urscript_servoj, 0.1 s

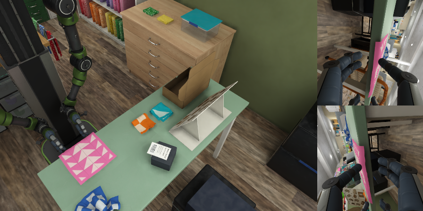R joints -83 -21 58 -109 -100 -35, 323 -136 -6, 94 6 -35, -35 1 -94, 36, tips 0 -27 146, 12 26 147, -12 26 146. L joints -86 -8 49 -109 -100 -39, 327 24 -6, 93 -9 -34, 35 0 94, 36, tips 0 27 146, 12 -26 147, -12 -26 147. Torso joints 723. Base. Camera 1181 -232 1204, -44 47 -77, 71 70 2
servoj([-1.4430, -0.3700, 1.0081, -1.9110, -1.7481, -0.6055]) # right
rq_move(183) # right
set_thumb([0.000, -0.027, 0.146]) # right
set_index([0.012, 0.026, 0.147]) # right
set_middle([-0.012, 0.026, 0.146]) # right
servoj([-1.4979, -0.1433, 0.8532, -1.9061, -1.7406, -0.6843]) # left
rq_move(183) # left
set_thumb([0.000, 0.027, 0.146]) # left
set_index([0.012, -0.026, 0.147]) # left
set_middle([-0.012, -0.026, 0.147]) # left
set_torso([0.723])
set_base([0.000, 0.000, 0.0000])

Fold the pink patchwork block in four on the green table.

servoj([-1.3197, -0.3559, 0.9893, -2.0047, -1.6929, -0.5783]) # right
rq_move(184) # right
set_thumb([0.000, -0.027, 0.145]) # right
set_index([0.012, 0.025, 0.147]) # right
set_middle([-0.012, 0.025, 0.146]) # right
servoj([-1.4427, -0.1331, 0.8322, -1.9500, -1.7175, -0.6606]) # left
rq_move(184) # left
set_thumb([0.000, 0.026, 0.146]) # left
set_index([0.012, -0.025, 0.147]) # left
set_middle([-0.012, -0.025, 0.147]) # left
set_base([0.000, 0.000, -0.0001])
